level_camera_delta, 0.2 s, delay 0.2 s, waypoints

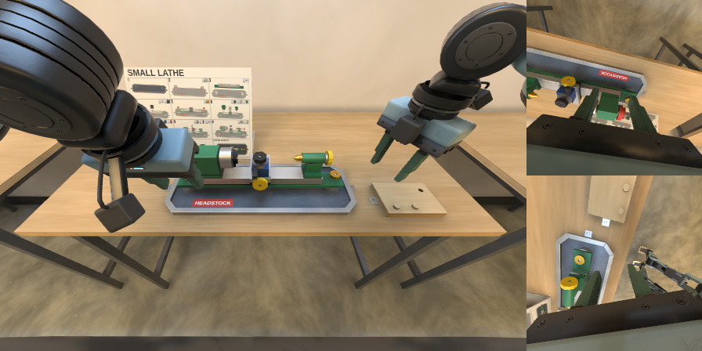R 260 252 268, -2 100 1, 45 1 -89, 47. L -146 235 209, 1 94 35, -100 1 0, 52. Base. Head 0 46. Camera 440, 0 72 69, 100 0 0

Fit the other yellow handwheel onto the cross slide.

R501501500 L468494486487500501500 B501500500 E497500
